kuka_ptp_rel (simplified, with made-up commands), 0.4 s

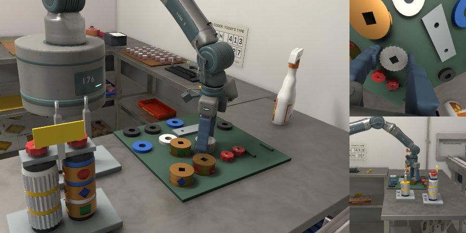R joints 7 66 65 7 51 -26, 719 -58 36, -3 10 -99, -26 96 10, 60. Torso joints 249. Camera 1083 -844 477, -48 78 -41, 83 55 7

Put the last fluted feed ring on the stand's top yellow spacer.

PTP_REL {A1 2.65, A2 -7.79, A3 6.34, A4 -0.15, A5 1.76, A6 -4.02}
GRIP(44.0)
